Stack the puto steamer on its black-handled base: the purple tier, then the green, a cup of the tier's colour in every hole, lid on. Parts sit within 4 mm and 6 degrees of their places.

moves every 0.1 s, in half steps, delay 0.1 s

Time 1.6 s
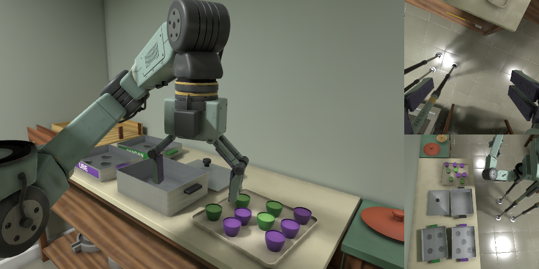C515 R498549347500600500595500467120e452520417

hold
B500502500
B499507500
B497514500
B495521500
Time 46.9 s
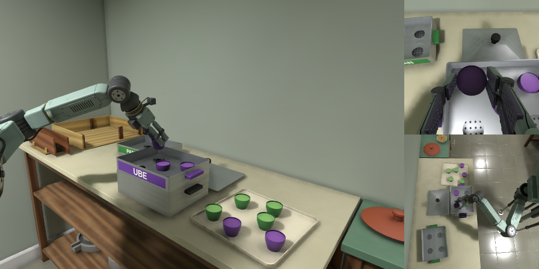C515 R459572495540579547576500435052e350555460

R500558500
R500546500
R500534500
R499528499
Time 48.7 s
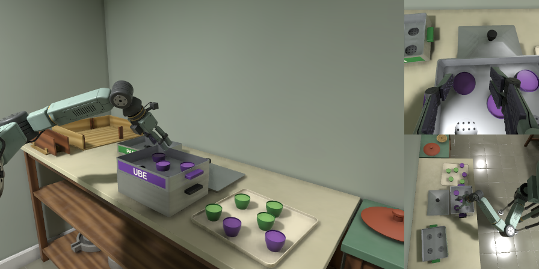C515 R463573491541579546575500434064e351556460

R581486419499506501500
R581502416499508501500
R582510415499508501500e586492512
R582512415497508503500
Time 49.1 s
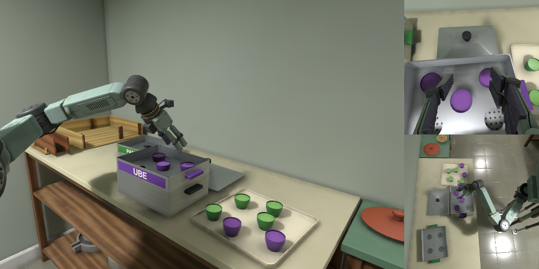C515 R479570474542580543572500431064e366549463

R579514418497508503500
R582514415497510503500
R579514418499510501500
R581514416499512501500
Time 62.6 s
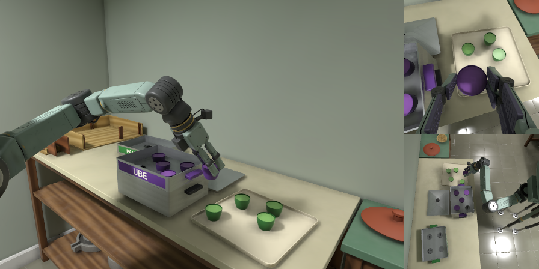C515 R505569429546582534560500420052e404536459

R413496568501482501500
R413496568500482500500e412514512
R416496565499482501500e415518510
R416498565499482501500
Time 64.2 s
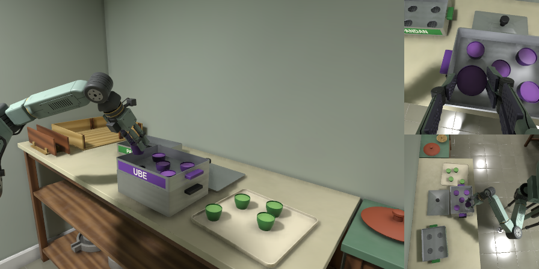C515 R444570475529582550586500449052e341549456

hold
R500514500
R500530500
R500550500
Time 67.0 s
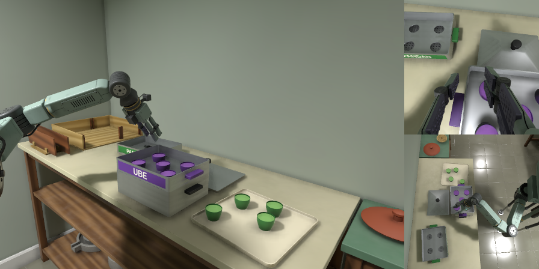C515 R452570507531581550585500448045e349551459

R528514609
R528512609506502497500
R530512611
R528514609506500497500
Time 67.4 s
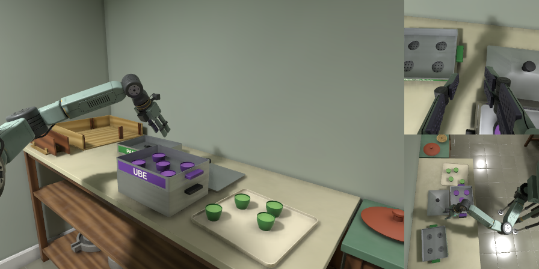C515 R458572530533580551585500447045e359552462

R528516609506500497500
R527522608506502497500
R526534603
R522554588504500499500
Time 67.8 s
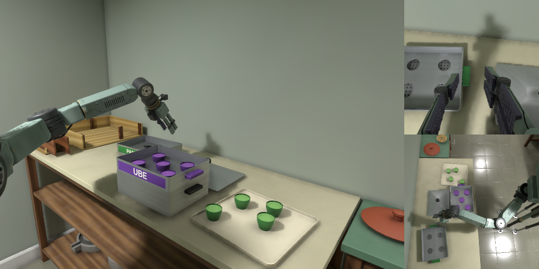C515 R464576554534578552584499446045e378553465

R518568567504500499500
R508568539504500499500
R503554516
R500530503
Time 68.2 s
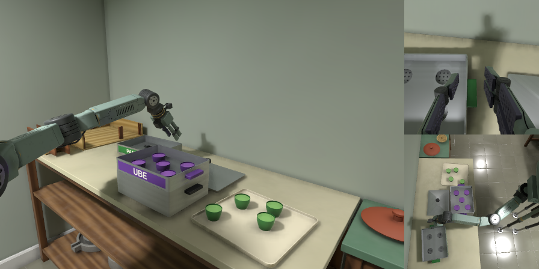C515 R466588563535577553584500445045e386557465

hold
hold
hold
R500516500
R501534501
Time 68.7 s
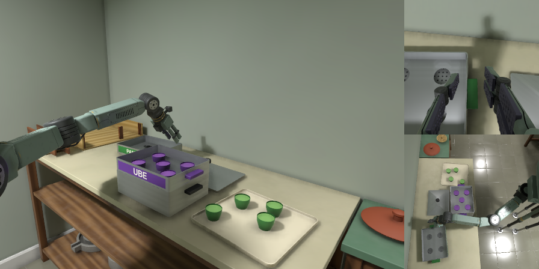C515 R466590563535577554584500446045e385559465

R501556501
R501568499
R501560499
R500548500
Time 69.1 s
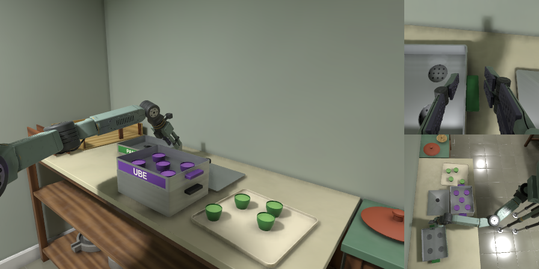C515 R467600564535577554584500446045e384564465

R500534500
R500528500
R501514499
R500506500
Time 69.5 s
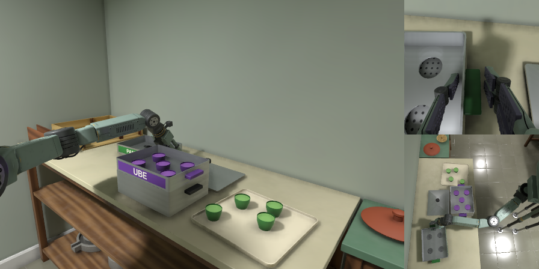C515 R467608564535577554584500446045e384568465

hold
R500500500500500500460
R501500499500500500460
R500500500500500500460
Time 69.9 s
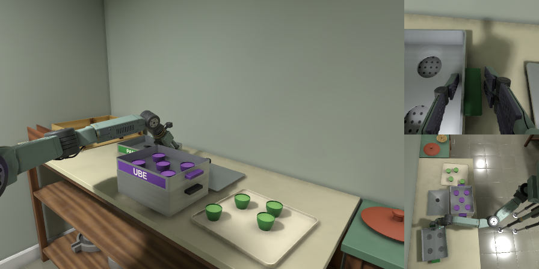C515 R467609564535577554584500446045e384569465

hold
hold
hold
hold
R500500500500500500460
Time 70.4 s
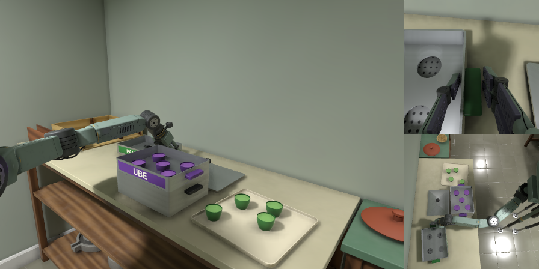C515 R467609564535577554584500446036e384569465

hold
hold
hold
hold
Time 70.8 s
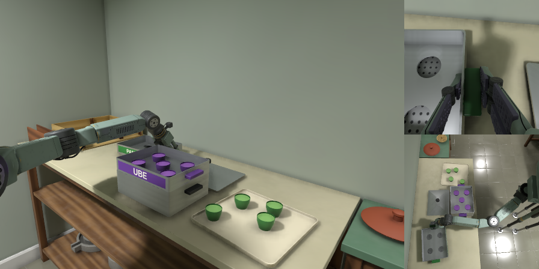C515 R467609564535577554584500445028e384569465

hold
hold
R500486500
R500468500
R500440500
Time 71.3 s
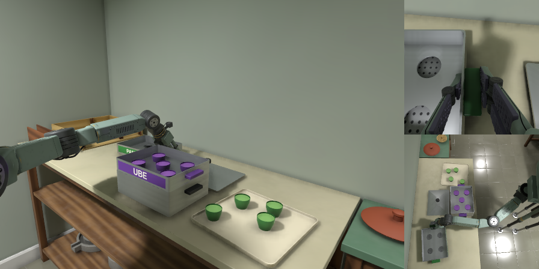C515 R467608564535577553584500445028e384569465

R500420497
R500402494
R504394486504502504500
R507394472
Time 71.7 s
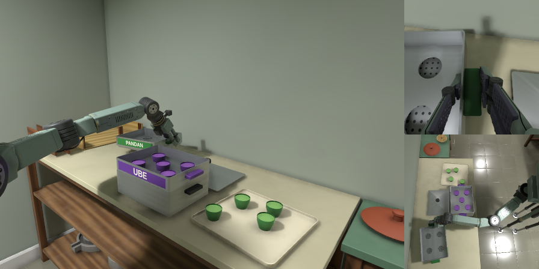C515 R467591563536577553584498446028e384562465

R511406455e487460498
R516422437503504503500e477472499
R523434420503506503500
R526452409501506504500
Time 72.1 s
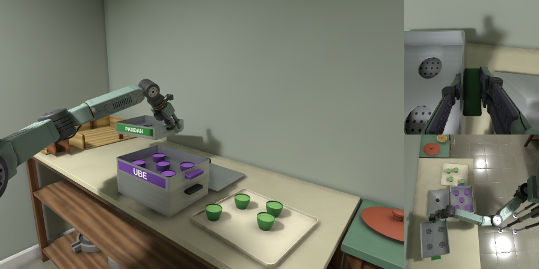C515 R470573552536576553583499445028e381553465

R528466400501506504500
R528480400
R527484398503506503500
R530486395
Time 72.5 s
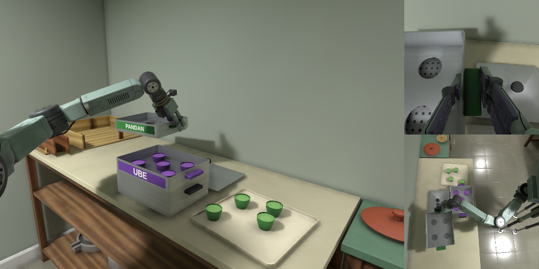C515 R475567532537576553582500443028e375550464

R528486397501506504500
R528488397
R527490398501506504500
R526494406
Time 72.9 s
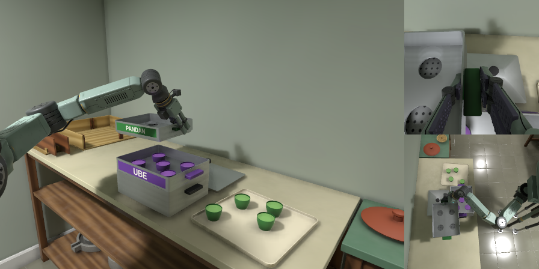C515 R481564511538577552580500441028e374547464

R523502420
R516514443501502504500
R509520468
R502514487
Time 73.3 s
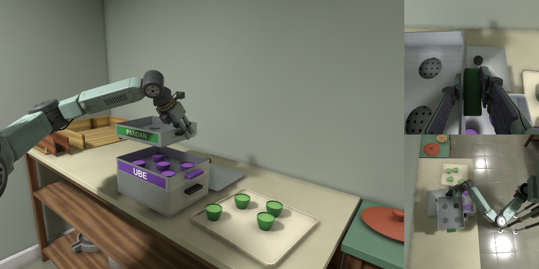C515 R486566496539577551579501439028e376546464

R500504497503502503500
hold
hold
R505498485504500504500
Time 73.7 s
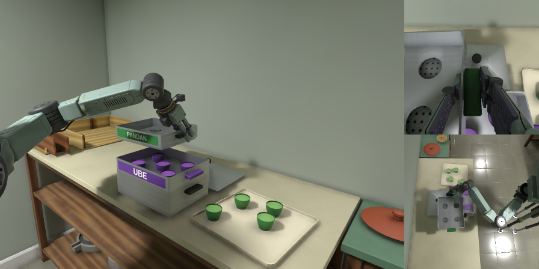C515 R486567496539577551579501438028e375547464

R509498468
R514496444504500507500
R518498430
R526498412504502507500
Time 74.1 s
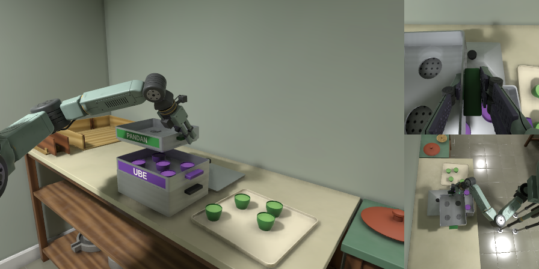C515 R488567488537577552579503439028e378545464

R528498400e545488497
R528498397503502506500e550486496
R529500398503502506500
R526506412
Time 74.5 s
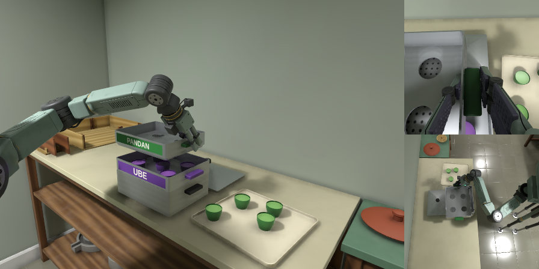C515 R494567468536577552579504439028e387543463

R519518426
R512528454
R504530480
R500526494
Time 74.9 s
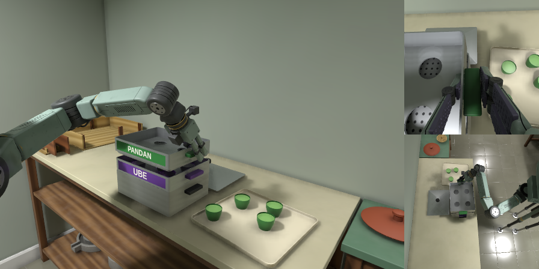C515 R498571455536577553579505438028e396541462

R497520500
R500516500
R500516500
R500510500
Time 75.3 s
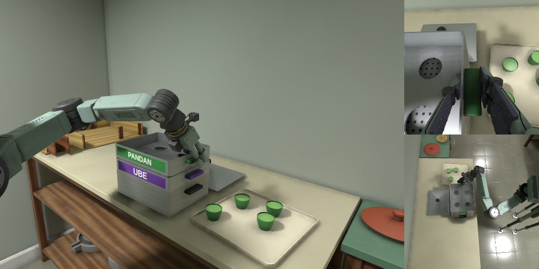C515 R498576455536577552578505438028e396543462

hold
hold
R499502499500500500514
hold
R500502500
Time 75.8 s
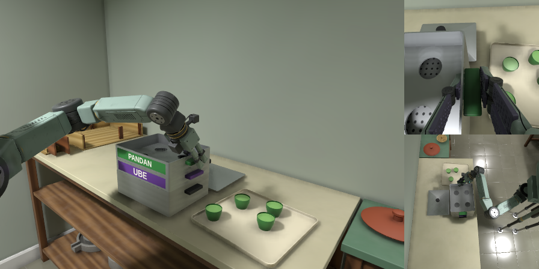C515 R498577455537577552578504438029e395544462

hold
hold
hold
hold
hold
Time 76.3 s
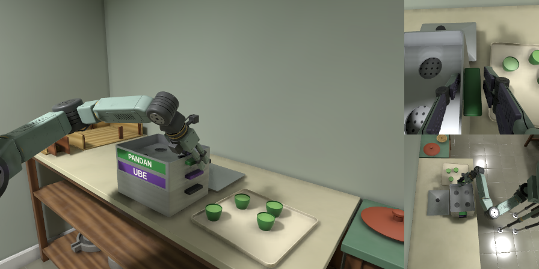C515 R497577455536577552578505438042e395544462

R500482500
R503462500
R517438495
R539432489500496500500
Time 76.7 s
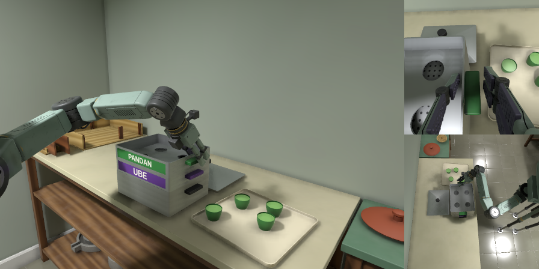C515 R498572454536577552578505438042e396542462

R569456484500492500500
R592492477499492499522
R602522476499490499500
R602536476499486499500
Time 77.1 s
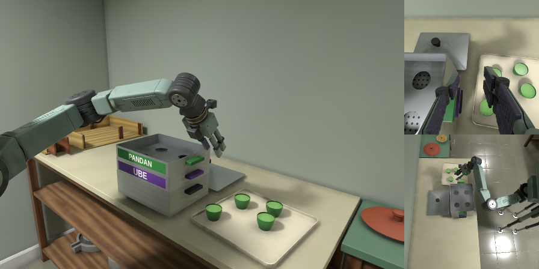C515 R513565451534578553581504442044e410537457

R600544477499484499500
R598548477497486497500
R595550477499486496500
R598552477499486496500
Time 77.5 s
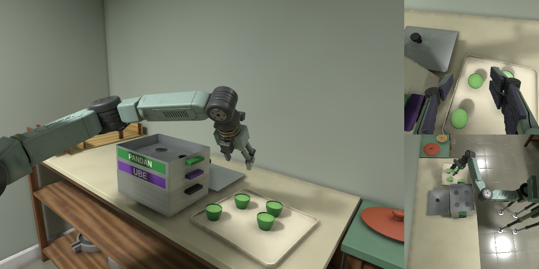C515 R533574446528579555587503451064e431539447

R598556477500486497500
R592558479499486499500
R582564480500488497500
R566568484500492497500
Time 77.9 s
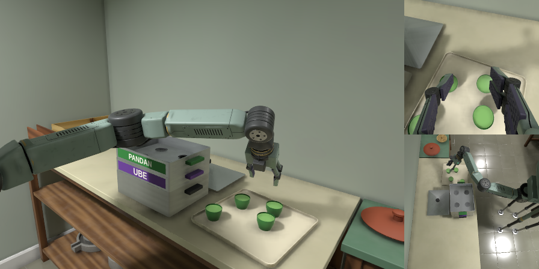C515 R553585441523579557592502461064e450545430

R543566488500494497500
R520552495
R504528502
R501512501
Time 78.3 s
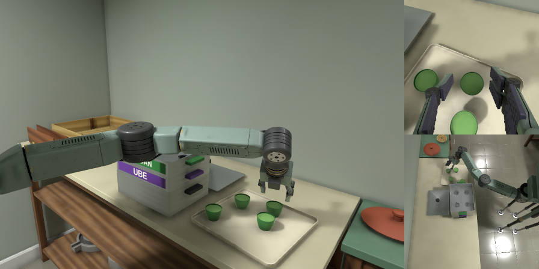C515 R560597439521579558593501464064e458552419

hold
hold
R500512500
R500522500
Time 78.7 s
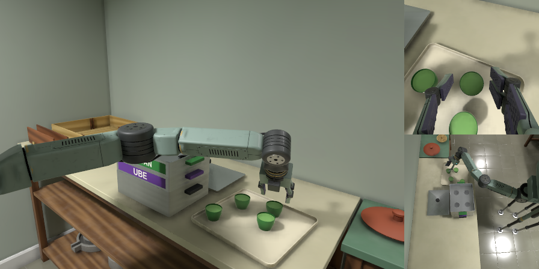C515 R560597439522579558593500464064e458553420

R500536500
R500540500
R499536501
R499528501
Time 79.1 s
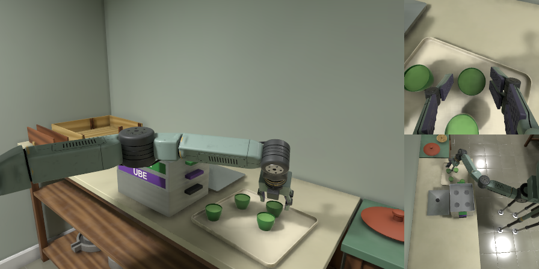C515 R560605439522579558593500464064e458556420

R500514500
hold
hold
R500500500500500500485
hold
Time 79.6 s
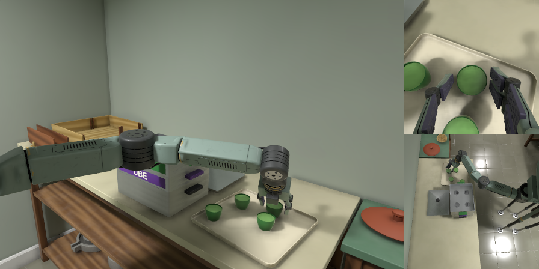C515 R560607439522579558593500464064e458558420

hold
hold
hold
hold
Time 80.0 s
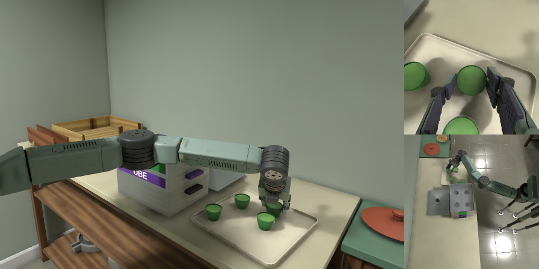C515 R560607439522579558593500464052e458558420

R500500500500500500496
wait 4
R500482500
R500460500
R499428501
R497408500
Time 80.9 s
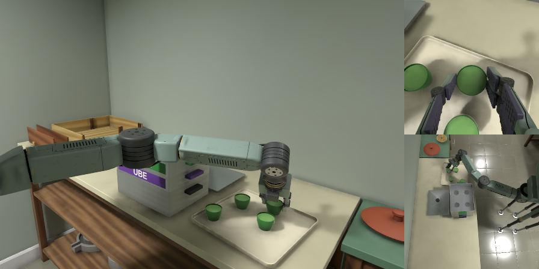C515 R560604439522579558593500464052e458556420

R490396504
R481392506
R461400514500502500500
R442408517
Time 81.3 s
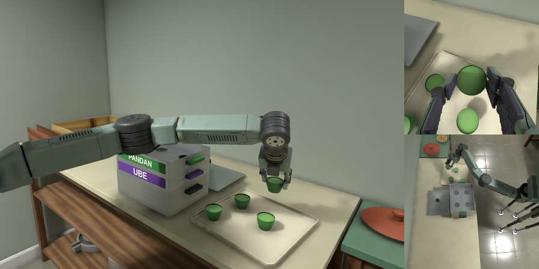C515 R557580440522579557593500464052e454543423

R425426524500502500500e438466569
R411438526500504500500
R401458530499504501500
R398468530
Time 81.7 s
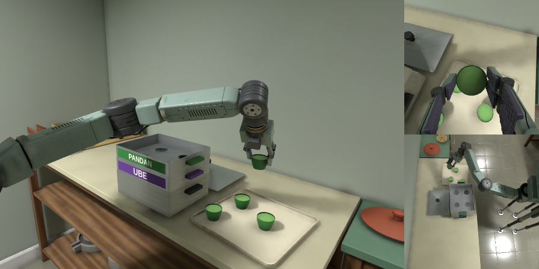C515 R544567444525578557592499461052e444537434

R395476533499502501500
R395478533499504501500
R392476533500504503500
R394476531500504503500
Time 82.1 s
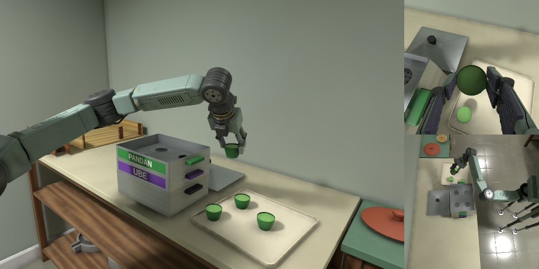C515 R523561450526578556591499459052e425534449

R396478531499504501500
R393478534499504501500
R393476534499504501500e387482524
R394478531499504501500e384478515
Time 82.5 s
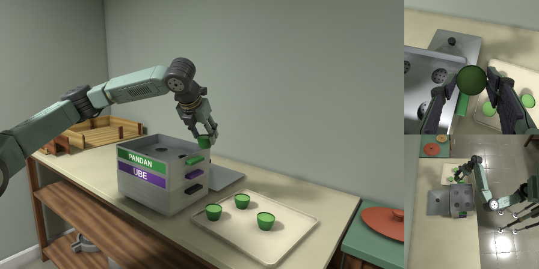C515 R498555458528579555589500455052e398532459

R395476530500504500500
R394476531500504500500
R395478533499504501500
R393480534499504501500e387504491
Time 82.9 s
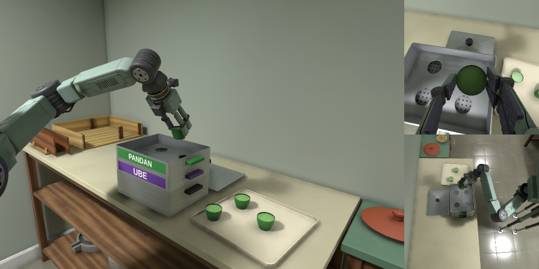C515 R479551463530578555588499452052e380531460

R395486533e382496480
R395496533500502500500e382510477
R408522526500504500500
R427546523
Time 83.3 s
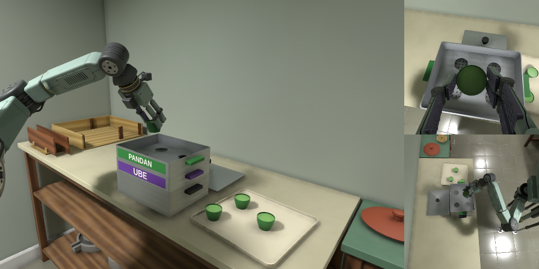C515 R457548470531578554587500450052e356532457

R458554513
R486546505
R497528500
hold
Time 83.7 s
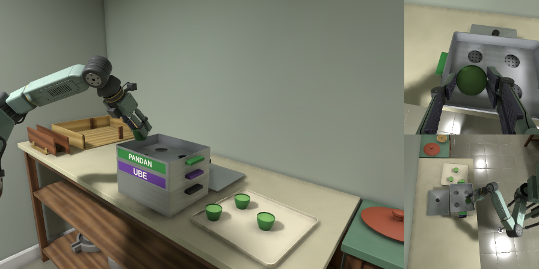C515 R447557473532578553586500449052e344541456

hold
hold
R504514502499502501500
R504530502
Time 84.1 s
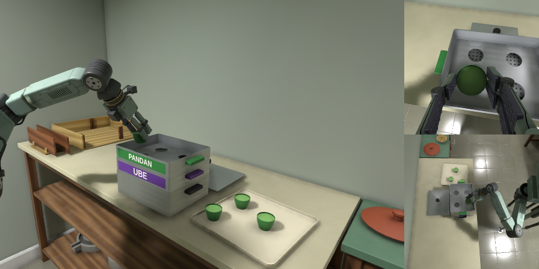C515 R447559473532579553586500449052e344542456

R504548502
R500556500
R500554500
R500542500
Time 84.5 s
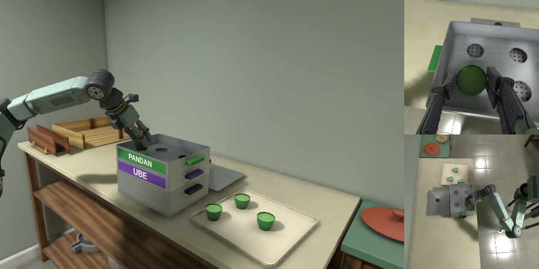C515 R447567473532579552586500448052e343546456

R500530500
R499526499500500500512
R500514500
hold
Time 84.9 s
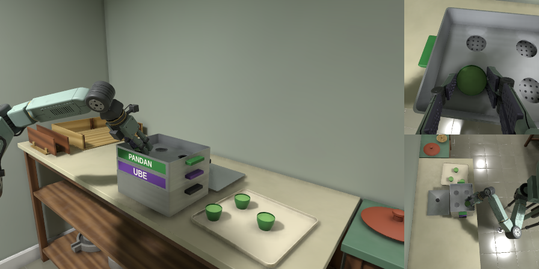C515 R447575473532579552586500448053e342550456

hold
hold
hold
R500482500
